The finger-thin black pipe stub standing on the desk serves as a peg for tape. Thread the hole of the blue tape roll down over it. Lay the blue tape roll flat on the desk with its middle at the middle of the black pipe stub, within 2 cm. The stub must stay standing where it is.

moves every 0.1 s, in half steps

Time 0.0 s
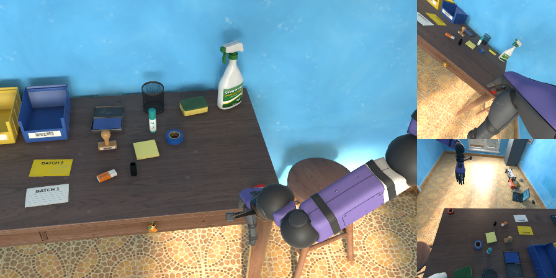C542 R531732434500600500485500599093t515490622i521603619m504605623r487605619l472601598e602653412

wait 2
Ri501500500r500493502l500498501
Ri502500500m501500500r500464501l501481507
Rm502500500r501442485l504457503
Rm502500500r503438464l509439482
Ri501500500r504460461l509451468
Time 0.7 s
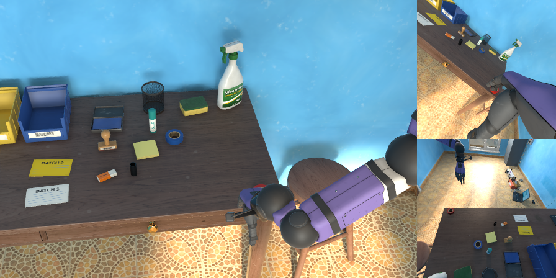C542 R531732434500600500484500599093t515490622i523603619m506605623r488549608l475560603e602653412

Rr503483471
Rr501497489l503492483
Rr500499495l502498494
B504500500
Rr500499497l501500498 B514500500
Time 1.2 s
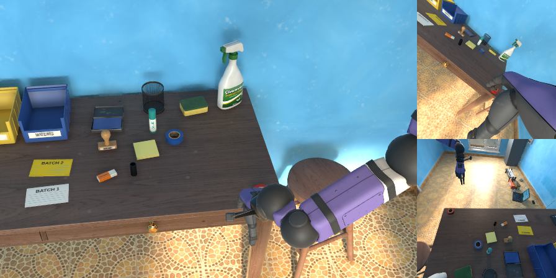C542 R531732434500600500484500599093t515490622i524603619m506605623r491532580l481533572e602653413

B529500500
B544500500
B555500500
B563500500
B566500500
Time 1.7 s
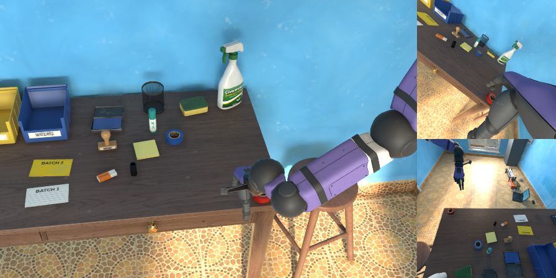C542 R528732452500600500484500599093t515490622i524603619m506605623r491531578l482532570e599653434

B566500500
B561500500
B553500500
B541500500
B528500500
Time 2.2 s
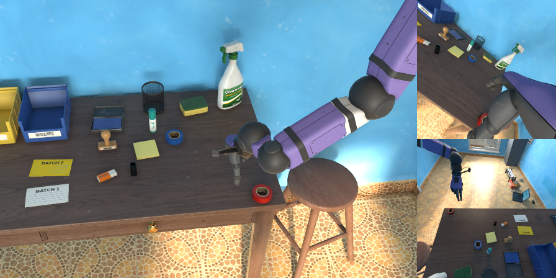C542 R523732485500600500484500599093t515490622i524603619m506605623r491531578l482532570e595653463

B513500500
hold
hold
hold
hold
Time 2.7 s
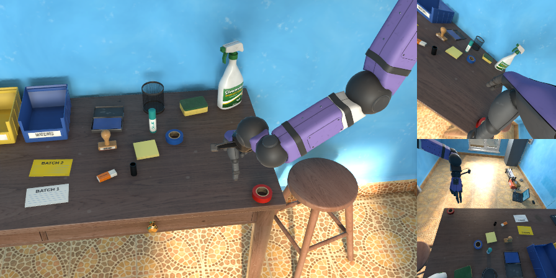C542 R523732487500600500484500599093t515490622i524603619m506605623r491531578l482532570e594653466

hold
R493492509502494499500t500505500i500496501m500495500
R485484521504488498500
R475474538507478497500t500505500i500497501m500495500
R467466550511470495500t500505500m500495500
R464462556513464495500t500505500i500495502m500495500
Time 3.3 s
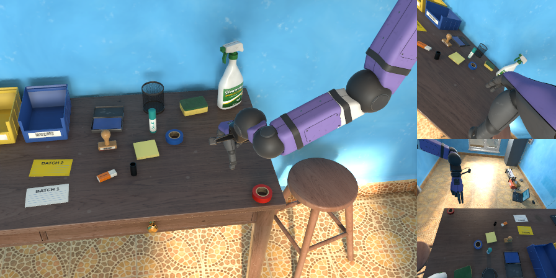C542 R518727494502600505471496596088t515496622i524600620m506599623r491531578l482532570e595654468

R463462552513462495500i500499500
R469466550513462495500i500499501
R470468547514462497500t500503500m500499500
R471468544514462497500t500510500i500496501m500495500r500499497l501499499
R472470542513462495500t500503500i500498500m500498500r500500499l501500500
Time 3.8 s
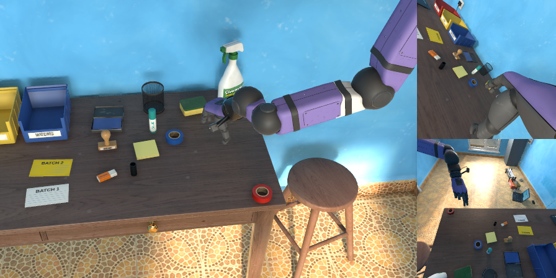C542 R510718507503599517441488580078t515502622i524597621m506595623r491531578l482532570e600655473

R471470540513462495500t500498500i500498501m500501500l500500501
R474472541513460495500r500500501
R475472540512460497500t500496500
R475472540512462497500
R475472538513462495500
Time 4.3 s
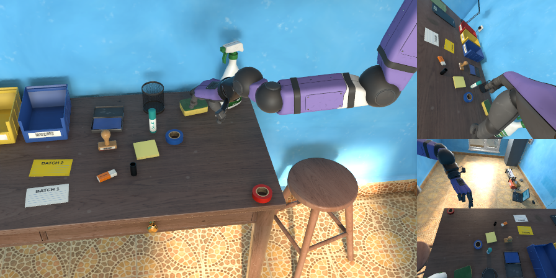C542 R503711518500596528418484554080t515501622i524595622m506595623r491531578l481532571e605657477

R475472538513462495500
R475472538513462495500
R477474540512462497500
R473472539512460497500
R475474540511460495500
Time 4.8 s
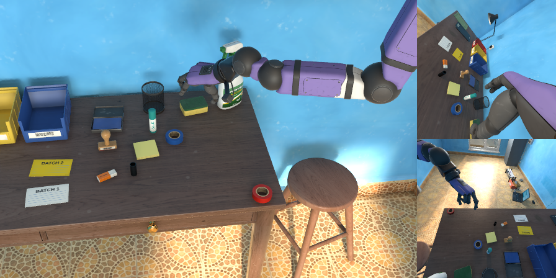C542 R497704528494592538404484522080t515500622i524595622m506595623r491531578l481532571e606657481

R473472539513462495500
R474472541513462495500
R472472542511462495500
R473470546511460495500
R471468546511460495500
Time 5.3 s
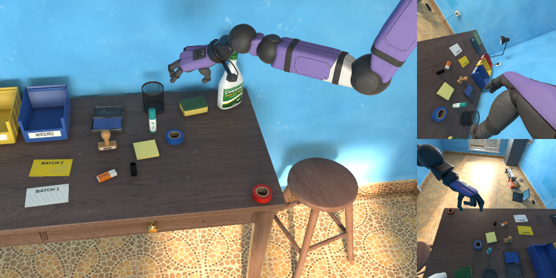C542 R490697538485589544401488491080t515500622i524595622m506595623r491531578l481532571e601655488

R472468548513462495500
R469466550513462495500
R467466550511462495500
R464462556511462495500
R466462555509466496500
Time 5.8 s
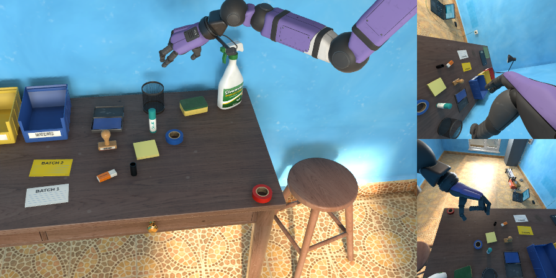C542 R482688552473584547411496455080t515500622i524595622m506595623r491531578l481532571e589648503

R473468546507474497500
R482480531503482497500
hold
R496496506500498500500
R501502497500500500500
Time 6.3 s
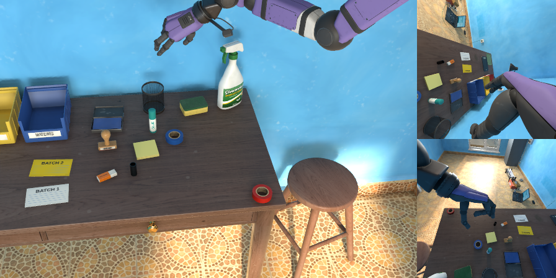C542 R478683559468583546418500443080t515500622i524595622m506595623r491531578l481532571e582641513

hold
hold
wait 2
R500504500
R500512500e500512500
R500522500e500522500
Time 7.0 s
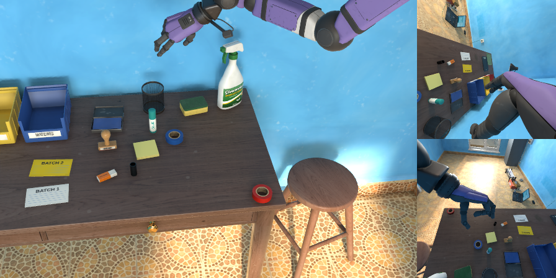C542 R478683559468583546418500443080t515500622i524595622m506595623r491531578l481532571e582642513

R500530500e500534500
R500536500e500538500
R500544500e500544500
R500552500e501546497
R500556500e501546497
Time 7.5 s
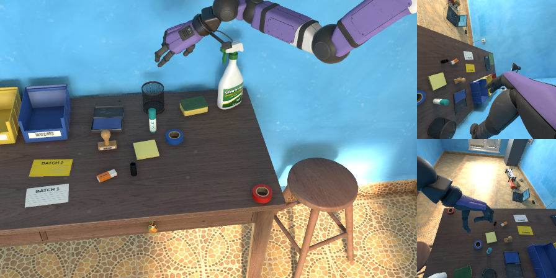C542 R478694559468583546418500443080t515500622i524595622m506595623r491531578l481532571e582652513

R499552498e501544497
R500546500e499544498
R498542501e500544500
R500540500e500544500
R500542500e500544500
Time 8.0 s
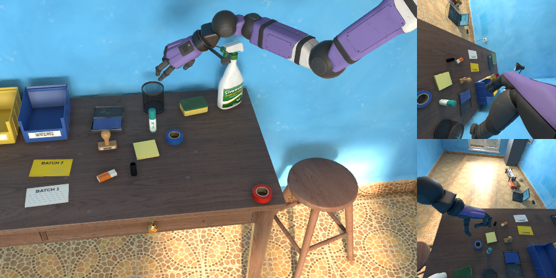C542 R477706559468583546418500443080t515500622i524595622m506595623r491531578l481532571e582663513

R500542500e500544500
R500546500e500546500
R500546500e500546500
R500546500e500546500
R500544500e500546500
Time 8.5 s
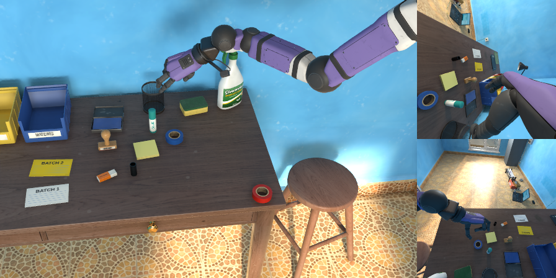C542 R478717559468583546418500443080t515500622i524595622m506595623r491531578l481532571e582674513

R500544500e500546500
R500544500e500546500
R500546500e500546500
R500548500e500546500
R500546500e500546500
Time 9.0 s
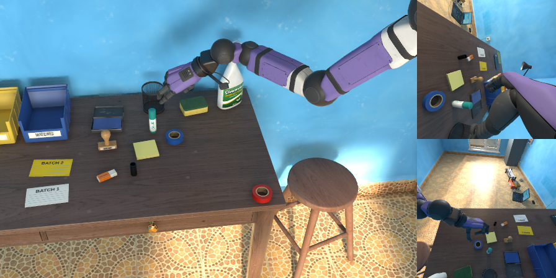C542 R477729559468583546418500443080t515500622i524595622m506595623r491531578l481532571e582686513

R500544500e500546500
R500544500e500546500
R500544500e500546500
R500548500e500546500
R500548500e500546500
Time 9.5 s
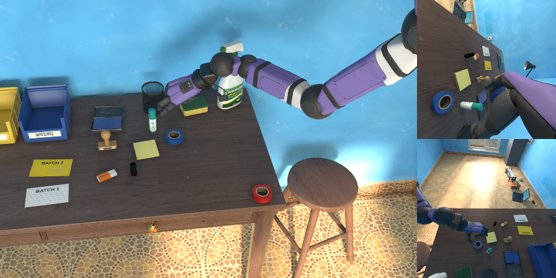C542 R477739559468583546418500443080t515500622i524595622m506595623r491531578l481532571e582697513

R500546500e500546500
R500546500e500546500
R500544500e500546500
R500544500e500546500
R500542500e500546500
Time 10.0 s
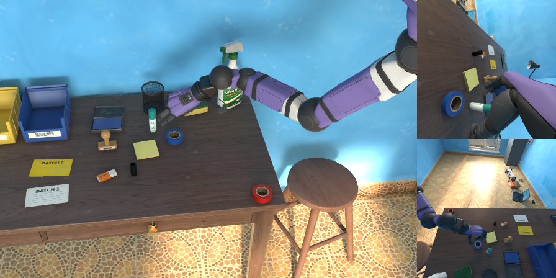C542 R477752559468583546418500443080t515500622i524595622m506595623r491531578l481532571e582709513

R500536500e500544500
R500528500e498536501
R500518500e498524501
hold
hold
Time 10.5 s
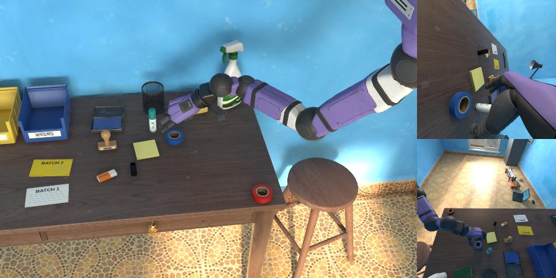C542 R478758559468583546418500443080t515500622i524595622m506595623r491531578l481532571e582717513

hold
hold
R501514502
R502528504
R504546505
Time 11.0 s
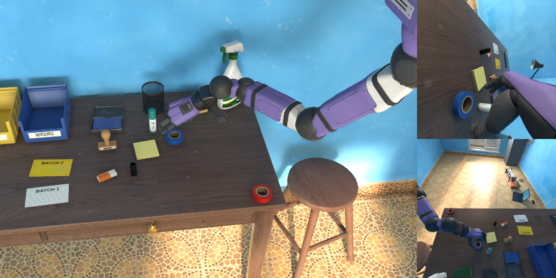C542 R478760559468583546418500443080t515500622i524595622m506595623r491531578l481532571e582717513

R504554505t500504500i500496501m500496500
R503554503t500512500i500488501m500488500
R501544502t500512500i500488501
R500532500t500510500i500493501m500490500
R500522500i500496500
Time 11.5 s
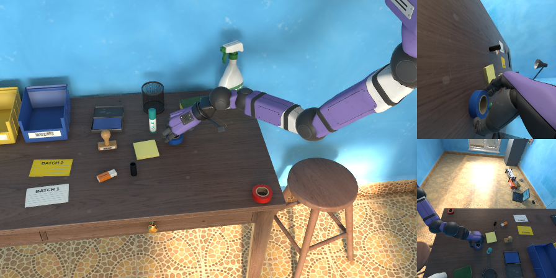C542 R478772560468583546418500443057t515512622i524584623m506583623r491531578l481532571e582717513

R502514499t501500500i500496500r500500499l501500499
Rt501508499i499491500m500494499r500499496l502500497
Rt502518497i499489500m500490498l502499496
Rt502520497r500499496l502499496
Rt502523496i499487499m500487498r500499496l502499496
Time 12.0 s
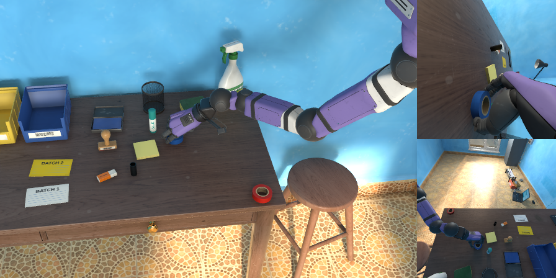C542 R478773560468583546418500443054t515512622i524581623m506582623r492530574l483531565e582717513

Rt502522496r500499496l501499496
Rr500499496l501499496
R499496498r500499496l501499496
R496486495t501520497i499489499m500488498r500499496l501500497
R491466489t501518497m500490498r500499496
R486444482t501516497i499491499m500491498r500499496l500501498
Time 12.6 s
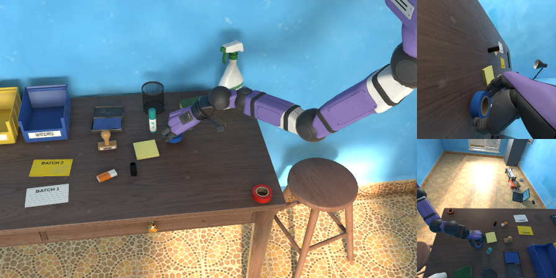C542 R477769558468583546418500443054t515511622i524580623m506581623r492528569l484530559e582717512

R479432470t500513498i500493500m501493499r500500496
R468428453500498500500t500509499i500495500m501495499r500500496l500501498
R454438435500496500500t500506499i500496500m501496499
R447454423500494500500t500505499m500496499r500501498l500500501
R443474415500492500500t500506499
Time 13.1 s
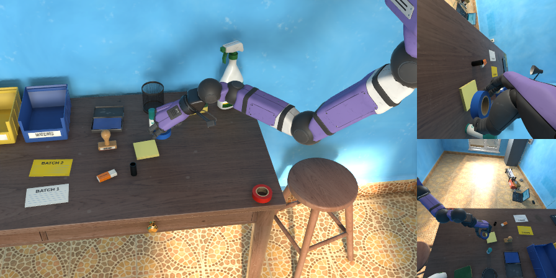C542 R467754544467583545420500441055t515511622i524581623m507582623r492529565l483531557e578716508

R440486412500492500500t500508499i499494500m500494499r500501498
R440492412500490500500t500509499l501500501
R440496412500490500500l501500500
R448500422501492502500t500511498m500493499
R456500434501494502500t500512498i499493500
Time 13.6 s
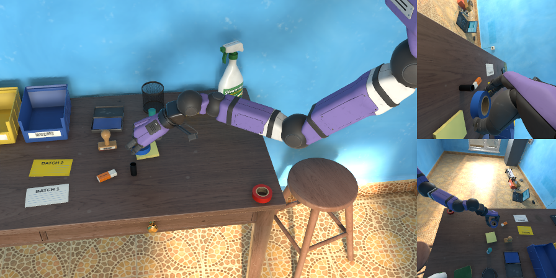C542 R454753524464583543424500435055t515511622i524581623m507582623r492529565l483531557e569713501

R467500451
R478500468500498500500t500512498i499492500m500492499
R486500477500498500500t501515498i499491500m499491499
R493500488t501517497i499490499m499490498
R494500492t501518497i499489499m500489498r500500498
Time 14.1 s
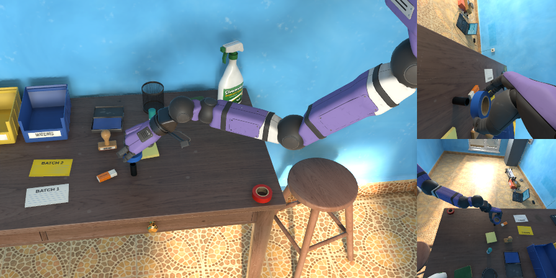C542 R448753516463582542425500434054t515512622i524580623m506581623r492529565l483531557e566712497

R496500495t501519497
Rt501517497i499491499m500491498
Rt501513498i499493500m500493499
Rt501509499i499495500m500494499
Rt500506499i499496500m500496499
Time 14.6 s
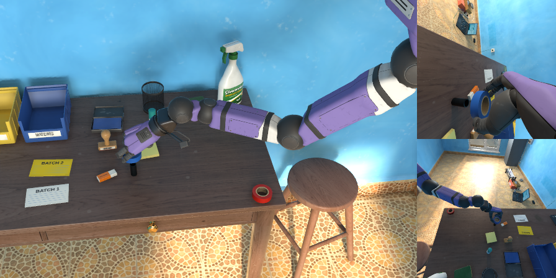C542 R448753515462582542425500434055t516511622i524581623m506581623r492529564l483531557e565711497

Rr499500499
R500502500i499495500m500495499
R502512499t500509499i499494500
R502522499m500494500
R504534498500498500500t500511498i499493499m500493499
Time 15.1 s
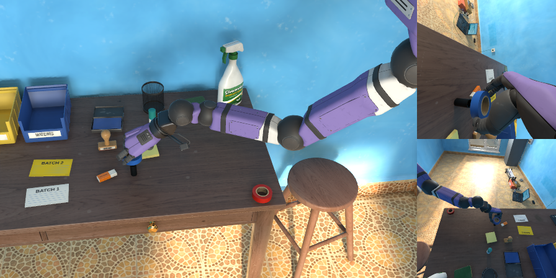C542 R448756515463582542425500434055t516511622i524581623m506582623r492529564l483531557e566712497

R503538501t500512498i499493500r500500498
R503538501t500511499
R500534500t499508499i499494500m500494499
R500534500m500495499
R500538500t500511498m500494499
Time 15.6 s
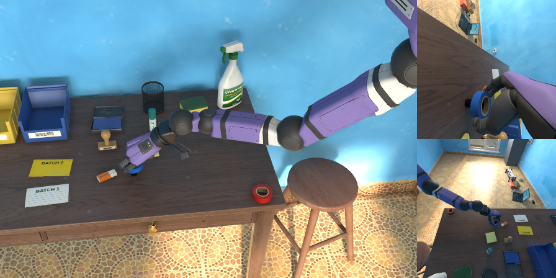C542 R448765515462582542426500433055t515511622i524581623m506582623r492529564l483531557e566712497

R500538500t500510499
R499536498
R500526500t500509499
R502522499t500508499m500495499
Ri500495500
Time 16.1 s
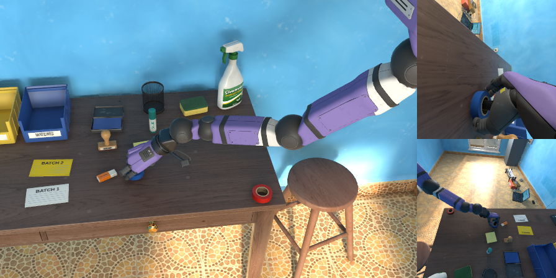C542 R448772515462582542426500433055t515511622i524581623m506581623r492529564l483531557e565711497

Rt500507499
hold
Rt500508499
hold
Rt500504500i500497500m500497500r500500499
R500502500t500499500i499500500m500499500r500499500l499500500
Rt500499500i500502500m500502500r499500500l499500500
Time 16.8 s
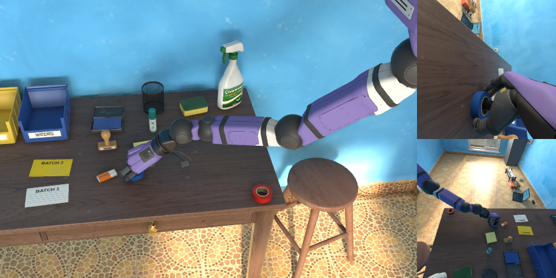C542 R448773515462582542426500433056t515510623i524581623m506582623r492529564l483531557e564711497

R500500500t500498500i500503500m500503500r500500499l501500500
Rt500497500i500504500m500504500r500501500l501500500
Rt500495500i500506500m500506500r500500503l501500504
Rt500497500r499501506l500499506
Rm500503500l500501507
Rl500501505
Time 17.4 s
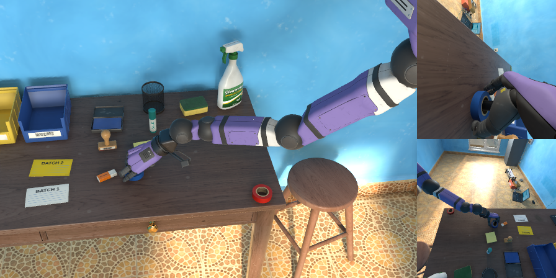C542 R448773515462582542426500433069t515505623i524589623m506589623r492529570l482530562e564711497

Rt500501499r500501503l500502508
R500492500t500497499i500504499m500504500r500501503
R500480500r500501503
R500458500r500501503
R502436499r500501503l500501502
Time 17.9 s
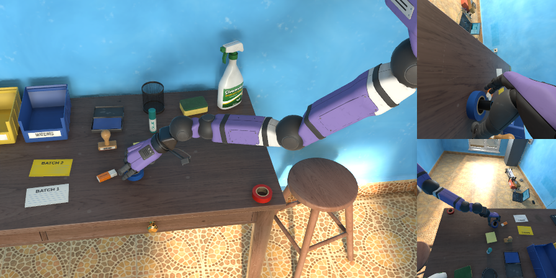C542 R448769515462582542426500433075t515503622i524592622m506593623r492531576l482532569e565712497

R510416498l500501502
R526408496
R538410493
R546422492
R540436492
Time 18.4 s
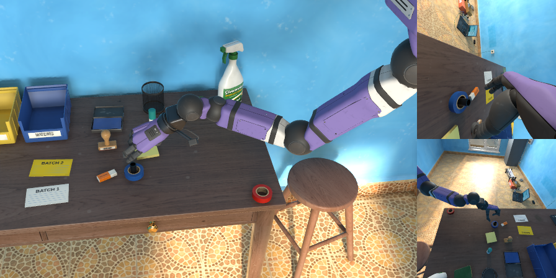C542 R455747514462582542426500433075t515502622i524593622m506593623r492532578l482532570e571716496

R530456494
R516476498
hold
R502498499
hold
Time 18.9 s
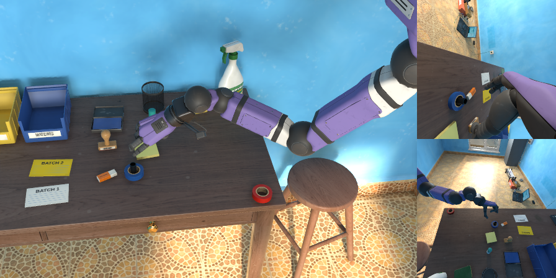C542 R459741513462582542426500433075t515502622i524593622m506593623r492532578l482532570e573717497

hold
hold
hold
hold
R499500498
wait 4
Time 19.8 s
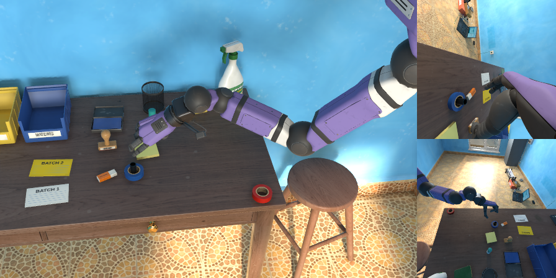C542 R459741513462582542426500433075t515502622i524593622m506593623r492532578l482532570e573717497

hold
hold
hold
hold
